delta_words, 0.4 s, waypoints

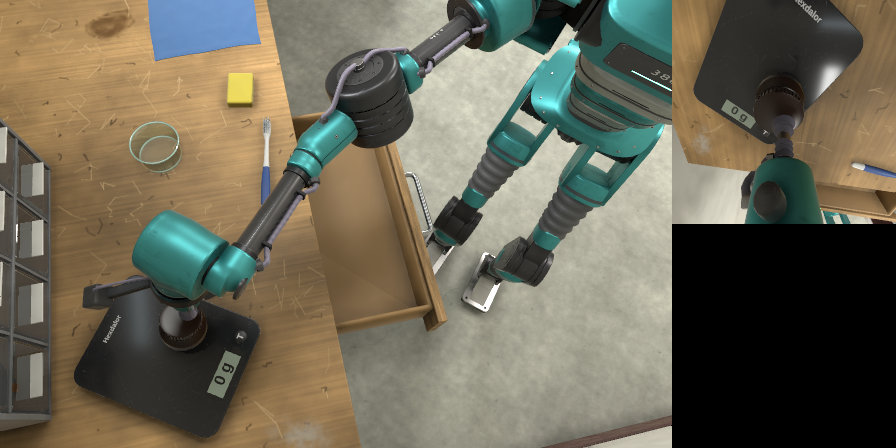R -168 665 136, -15 98 -14, -50 5 87, 0. Camera 846, 4 93 37, 100 -4 0

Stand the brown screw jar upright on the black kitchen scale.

R left 2 down 12 near 2 tipaway 0
